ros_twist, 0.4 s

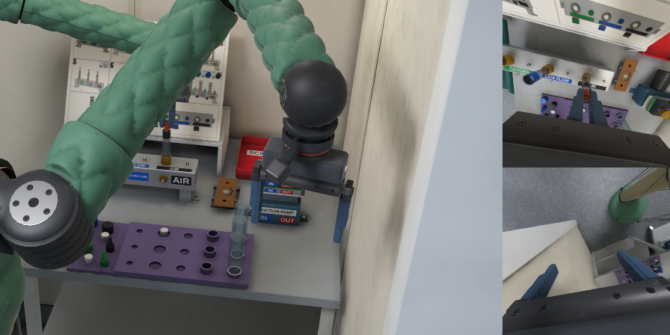R 80 -650 565, 0 0 -100, 0 100 0, 110. L 831 -164 221, 0 0 -100, 20 -98 0, 11. Base. Camera -871 -811 1272, 82 20 -54, 28 -96 7

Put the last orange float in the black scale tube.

right_twist: {linear: {x: 0.000, y: 0.000, z: 0.000}, angular: {x: 0.00, y: 0.00, z: 0.00}}
right_gripper: {position: 0.110}
left_twist: {linear: {x: 0.001, y: 0.000, z: -0.015}, angular: {x: -0.01, y: -0.01, z: 0.00}}
left_gripper: {position: 0.006}
cmd_vel: {linear: {x: 0.000, y: 0.000}, angular: {z: 0.000}}
